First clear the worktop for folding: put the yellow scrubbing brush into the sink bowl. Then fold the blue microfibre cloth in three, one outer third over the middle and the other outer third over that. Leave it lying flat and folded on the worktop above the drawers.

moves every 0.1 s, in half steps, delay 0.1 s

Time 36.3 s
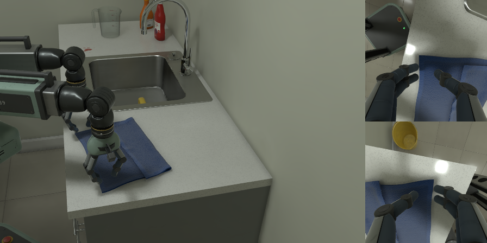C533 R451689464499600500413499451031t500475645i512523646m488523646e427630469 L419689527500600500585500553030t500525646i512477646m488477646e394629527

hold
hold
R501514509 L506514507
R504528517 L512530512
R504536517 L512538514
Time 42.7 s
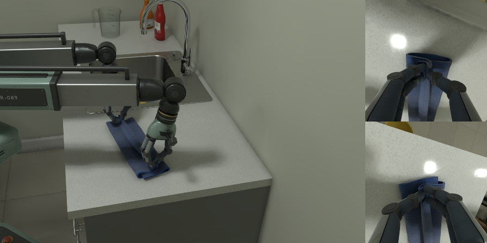C533 R483691484476596486416472454000t500488644i512503646m488504646e473633491 L449692544514599492587492549000t500508646i512492646m488493647e416632545

hold
Rt500521488i500485491m500484491 L499496502t500476486i500518491m500519490
R499496502t500508495i500499497m500498497 Lt500492494i500504496m500505496
R497492501502500496500t500492500i500515500m500515500 L499492502t500511499i500489500m500489499
R497488501503500493500t500486502i500521501m500520501 L497488501503500499500t500518500i500483500m500483500
R496484498508500486500t500484502i500521501m500520501 L497484501504500500500t500519501i500482501m500482501
R496480498510500480500t500491501i500511501m500511501 L498482499508500501500t500511501i500490501m500489501
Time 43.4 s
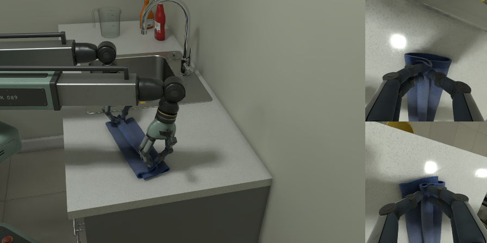C533 R483691484477596487415474453015t500482644i512515646m488515646e472632491 L450691544514599493587491549014t500516645i512484646m488485646e416631545

R496482498513500475500t500497500i500503500m500503500 L498484499510500502500t500503500i500497500m500496500
R496488500517500470500 L500488500512500503500
R494502500519500465500m500499500 L500500500513498501500t500499500m500501500
R497514501520500463500t500501500 L504510502513498501500
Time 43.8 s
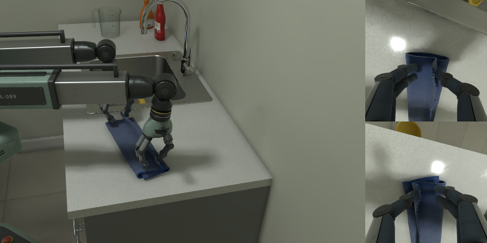C533 R483689484489599493413487452034t500474645i512525646m488525646e465629488 L449689544513599497587490548034t500527645i512475646m488475647e416629543

R510520506517500470500 L514514508511498494500
R528518516 L528512516510500487500
R544510525 L541506526508500480500
R553504533 L550500531506500474500
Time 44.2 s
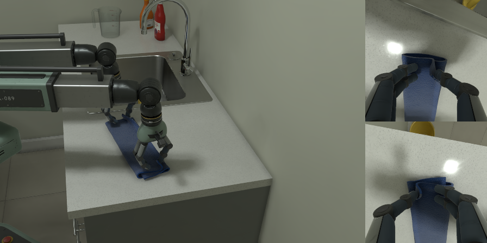C533 R485691485505600503413506452033t500475645i512525646m488524646e457631484 L451691545515599504586485548033t500526645i512475646m488476647e417631540

R557500535 L553494535505500472500
R559498535 L553492535504500469500
R559496535 L553490535505500467500
R559490535 L553486535503502467500
